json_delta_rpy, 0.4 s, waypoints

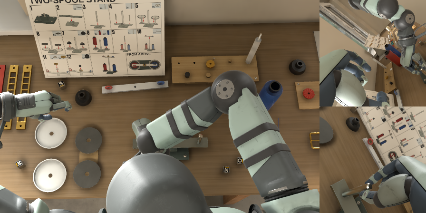R 373 88 871, 0 0 -100, 94 34 0, 2, tips 11 29 105, 14 49 105, 6 38 58, -9 33 52. L 383 278 1073, 9 -41 -91, -19 89 -42, 28, tips 13 -11 90, 13 -67 91, 5 -36 62, -8 -34 55. Base. Camera 77 30 1935, 35 0 -94, -3 -100 -1

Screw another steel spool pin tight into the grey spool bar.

{"right": {"position": {"x": -0.3, "y": 0.2, "z": 0.0}, "rotation": {"roll": -0.2, "pitch": 0.1, "yaw": 0.5}, "grip": 0.06, "thumb": {"thumb_x": -7.9, "thumb_y": 0.1, "thumb_z": 0.0}, "index": {"index_x": 8.2, "index_y": 0.9, "index_z": -0.1}, "middle": {"middle_x": 0.0, "middle_y": -0.1, "middle_z": -0.9}, "ring": {"ring_x": 0.0, "ring_y": 1.0, "ring_z": -1.3}}, "left": {"position": {"x": -0.1, "y": -0.1, "z": 0.0}, "grip": 0.35, "thumb": {"thumb_x": -1.0, "thumb_y": 0.8, "thumb_z": 0.5}, "index": {"index_x": -0.8, "index_y": -1.2, "index_z": 0.0}, "middle": {"middle_x": 0.0, "middle_y": -0.5, "middle_z": -0.2}, "ring": {"ring_x": 0.0, "ring_y": 0.1, "ring_z": -0.8}}, "base": {"forward": 0.3, "left": 0.4, "turn_left": 0.0}}
